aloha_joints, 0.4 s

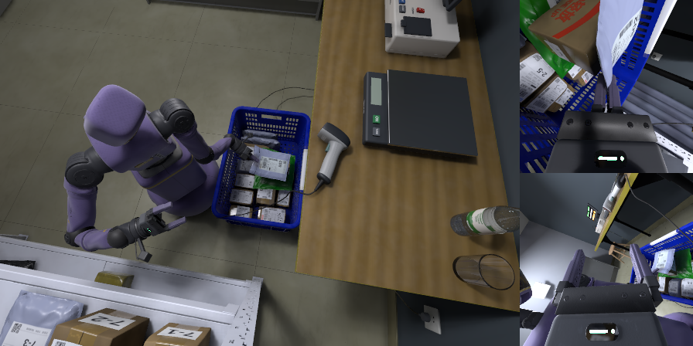R joints 52 46 -28 131 -73 30 -154, 393 -5 767, 24 97 11, 50 -3 -87, 68. L joints 38 -4 124 66 48 -73 -32, 230 383 304, 75 36 -55, 49 23 84, 3. Torso joints 11. Camera 640 143 1456, -28 18 -94, 58 81 -2
[0.664, -0.065, 2.171, 1.149, 0.841, -1.268, -0.550, 0.04, 0.913, 0.811, -0.486, 2.292, -1.272, 0.530, -2.690, 1.00, 0.011]

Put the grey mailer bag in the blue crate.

[0.637, -0.053, 2.155, 1.085, 0.855, -1.232, -0.570, 0.05, 0.914, 0.812, -0.486, 2.292, -1.273, 0.529, -2.689, 1.00, 0.011]
